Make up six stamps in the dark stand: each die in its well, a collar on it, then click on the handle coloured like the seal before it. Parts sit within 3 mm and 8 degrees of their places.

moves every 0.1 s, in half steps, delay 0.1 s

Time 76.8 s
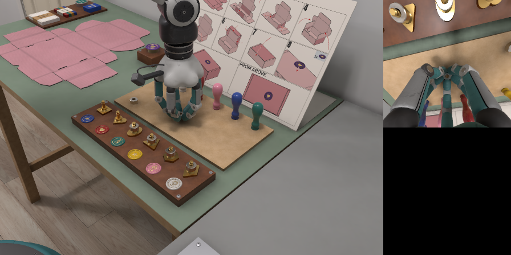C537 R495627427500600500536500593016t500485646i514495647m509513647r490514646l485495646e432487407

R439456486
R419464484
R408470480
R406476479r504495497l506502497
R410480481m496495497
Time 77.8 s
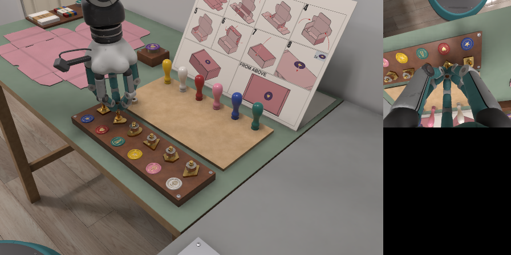C537 R461616421501600500536500593015t500485647i514495647m509513647r490514647l485495646e412466403

Rl506502497
hold
hold
R499506497
R499512497
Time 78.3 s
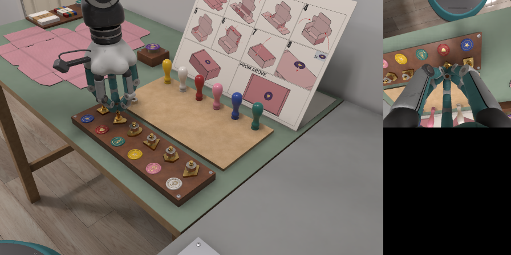C537 R461617421500600500536500593015t500485647i514495647m509513646r490513646l485495646e412466403

R499512497r505494496l507502496
R498510499
R498514499t500506497
R498518499t500504498i494503497m497495497r504495497l506502497
R501516498t500501499i498501499m499498499r501498499l502501499
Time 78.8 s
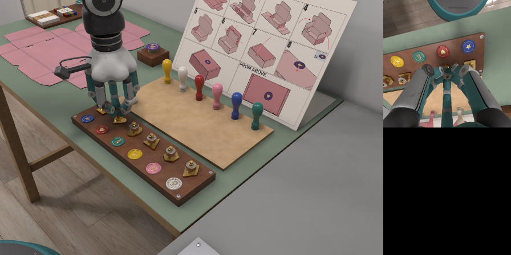C537 R460621421500600500536500593015t500485647i514495647m509513646r490514646l485495646e414468404

R501512498t500499500i501500500m500501500r499500500l499500500
R499506497
Rt500499500i501500500m500501500r500501500l499500500
Rt500499500m501501500r500501500l499499500
Rt500497500i503499500m502502500r498503500l497499500
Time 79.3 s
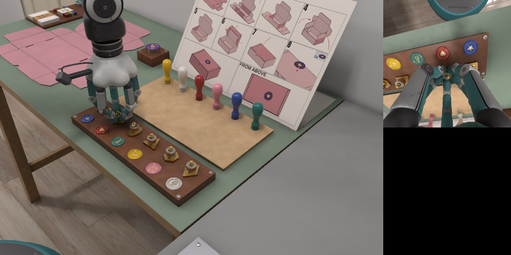C537 R460623421500600500536500593019t500484647i515495647m510515647r489515647l484495647e416470405

Rt500494500i506498500m504504500r497505500l495498500
Rm503503500r497504500l496499500
Ri504499500r499502500
Rr500499500
R498492499r501499500
